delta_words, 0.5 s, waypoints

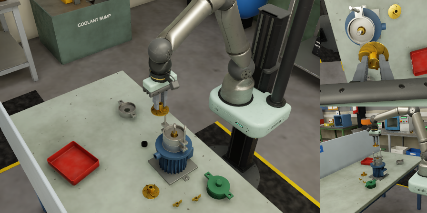R 4 792 906, 0 100 0, -80 1 -60, 20. Base. Camera 1117, 0 66 75, 100 -1 0

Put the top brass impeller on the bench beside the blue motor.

R left 107 down 117 away 20 tipaway 0 close 20 B500500500
